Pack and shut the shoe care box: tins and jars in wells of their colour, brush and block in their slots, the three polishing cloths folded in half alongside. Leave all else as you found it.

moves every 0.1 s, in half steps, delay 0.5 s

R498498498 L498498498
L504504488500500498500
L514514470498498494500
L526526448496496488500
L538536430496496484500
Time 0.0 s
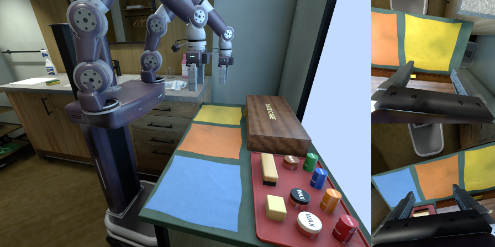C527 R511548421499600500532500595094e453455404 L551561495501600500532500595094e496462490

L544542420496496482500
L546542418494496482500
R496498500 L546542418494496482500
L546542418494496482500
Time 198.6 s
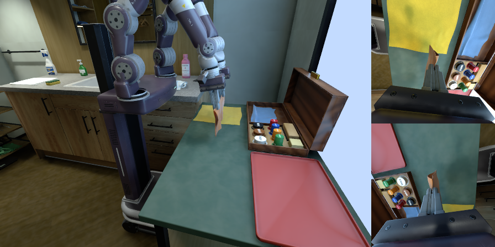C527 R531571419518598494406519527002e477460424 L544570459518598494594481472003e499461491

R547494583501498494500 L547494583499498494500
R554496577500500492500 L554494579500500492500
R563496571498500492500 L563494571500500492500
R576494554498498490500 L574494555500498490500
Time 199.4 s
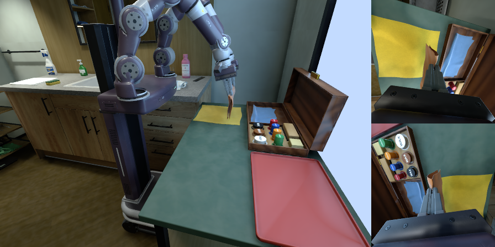C527 R553568455526596492407527526002e488466440 L567567496527596492592472474003e505460508

R581500486497500482500 L583500488497500482500
R578502481497500482500 L580502482497500484500
R577504477495500485500 L577502477495500485500
R575504475495500485500 L575504475495500485500
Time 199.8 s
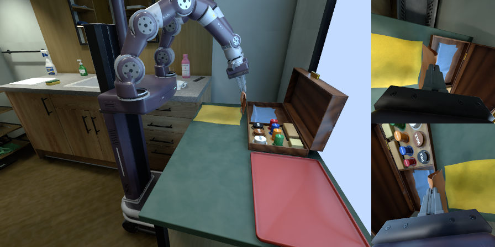C527 R572567462533594490410535525002e497474445 L585566504534594490590465475003e513464512

R573504476497500484500 L571504476497500484500
R567506477497500484500 L567504479497498484500
R561506478495500487500 L563504479497500486500
R555506479496500489500 L555506481496500489500
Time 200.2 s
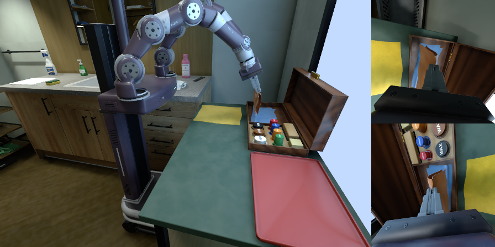C527 R589568460543589488414545524002e505482446 L602566501543590488586455476003e522471512

R549508480498500488500 L548508483496500489500
R544508483498500490500 L544508485498500488500
R542508484498500490500 L542506486498500490500
R534508485498500492500 L534504487498500492500
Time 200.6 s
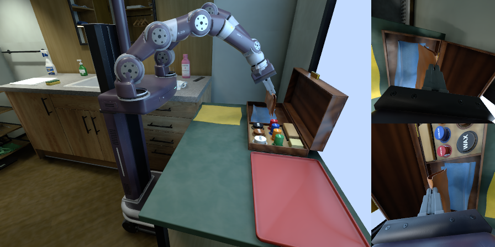C527 R604569455551585486418553523002e512492445 L618568497551585486582447477003e530479510

R522506488499500494500 L524504489499500494500
R511502492
L501498496
hold
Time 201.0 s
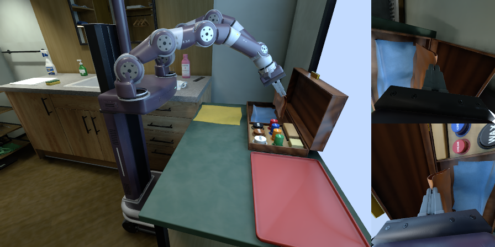C527 R615571452556581484422559522002e518501444 L628570494557581484578441478003e535486509

hold
hold
hold
R495498497
